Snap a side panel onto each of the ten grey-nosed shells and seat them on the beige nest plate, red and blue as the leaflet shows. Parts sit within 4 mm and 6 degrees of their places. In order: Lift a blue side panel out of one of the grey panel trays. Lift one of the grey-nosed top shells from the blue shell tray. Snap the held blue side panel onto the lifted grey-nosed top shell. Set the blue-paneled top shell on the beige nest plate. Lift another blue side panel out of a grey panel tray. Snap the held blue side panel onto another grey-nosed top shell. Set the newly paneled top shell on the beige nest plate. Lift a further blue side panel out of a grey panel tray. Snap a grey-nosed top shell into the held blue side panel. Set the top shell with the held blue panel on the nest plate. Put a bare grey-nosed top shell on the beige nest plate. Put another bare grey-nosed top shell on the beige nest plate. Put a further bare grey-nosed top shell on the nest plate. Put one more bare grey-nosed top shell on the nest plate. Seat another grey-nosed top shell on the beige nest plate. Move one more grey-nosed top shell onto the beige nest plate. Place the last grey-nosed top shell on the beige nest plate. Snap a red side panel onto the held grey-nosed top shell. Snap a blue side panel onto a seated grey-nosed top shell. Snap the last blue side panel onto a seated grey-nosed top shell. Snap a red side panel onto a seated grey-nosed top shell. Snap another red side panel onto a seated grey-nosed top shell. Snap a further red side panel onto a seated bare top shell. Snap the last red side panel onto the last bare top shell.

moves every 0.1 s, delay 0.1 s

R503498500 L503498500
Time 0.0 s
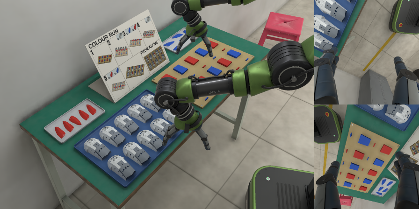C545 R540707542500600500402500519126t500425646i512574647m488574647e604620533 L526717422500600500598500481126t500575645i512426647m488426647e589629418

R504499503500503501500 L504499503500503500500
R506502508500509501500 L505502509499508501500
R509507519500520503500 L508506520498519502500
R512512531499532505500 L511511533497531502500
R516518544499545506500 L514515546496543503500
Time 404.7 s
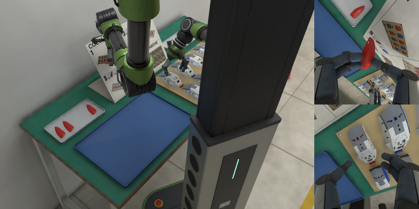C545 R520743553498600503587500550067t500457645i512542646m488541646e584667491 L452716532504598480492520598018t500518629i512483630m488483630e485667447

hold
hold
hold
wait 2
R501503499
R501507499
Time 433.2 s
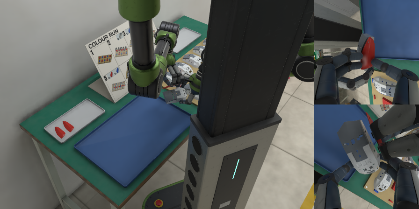C545 R526734503450580532495460592054t500465645i512537647m488536646e626659461 L516727504523576440453563562017t500519629i512484630m488484630e491667444

L504508490
L503507491
Rt500529492i500474494m500476495 L502505493
L502504494
L501502496
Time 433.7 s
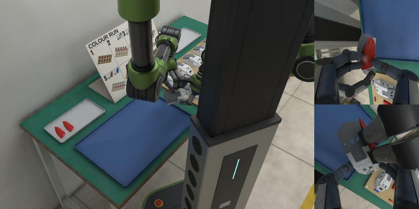C545 R526735502450581532494460592054t500464645i512535647m488535647e626659461 L517729502523577441453562563017t500518629i512484629m488484630e490668441

Rt500530491i500477494m500478495 L500500499499500500500
L499498501499501501500
L498497503
Rt500529492i500478495m500479495 L498497502499501501500
R499499500
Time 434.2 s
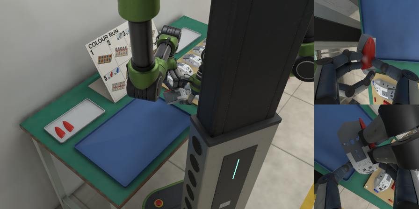C545 R526734503450580532495460591054t500464645i512536647m488535647e626659461 L517729503522577440453562563017t500518629i512484630m488484630e491667442

Rt500528492
L500499500
Rm500480495
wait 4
R500501499
hold
hold
Rt500528492i500476494m500478495
hold
hold
Li500500501
Lt500500499i500500499m500499500
Lt500502500i500498500m500498500
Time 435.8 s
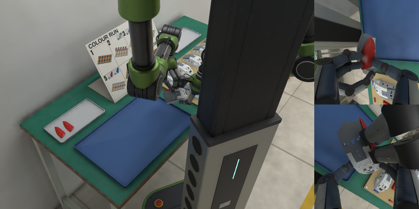C545 R526734503450580532495460592054t500464645i512536647m488535647e626659461 L517729503522577440453562562017t500518629i512484630m488484630e491667443

Lt500503500i500497500m500497500
Lt500504500i500496500m500496500
Lt500504500i500495500m500494500
Lt500503500
Li500497500
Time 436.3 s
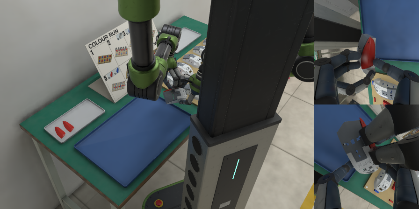C545 R526734503450580532495460592054t500464645i512536647m488535646e626659461 L517728503522577440453562562027t500523629i512479630m488479630e491667443

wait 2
L499498500
L498496503
R501500500500501500500 L496491507500499500500
R503500502499502499500 L493486513500497501500
R506501507497505498500 L487485516500490502500
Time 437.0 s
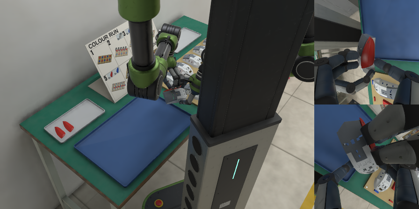C545 R526734503450580532495460592054t500464645i512536647m488535646e625659461 L516727505522577440453562562030t500524629i512477630m488477630e491667444

R511502514494510496500 L481487518499481504500
R517503523491515495500 L474494516499469506500
R522505530489519493500 L469502513498459507500
R525506535487522492500 L465509509498451509500
R527506538487524491500 L463512506498447510500
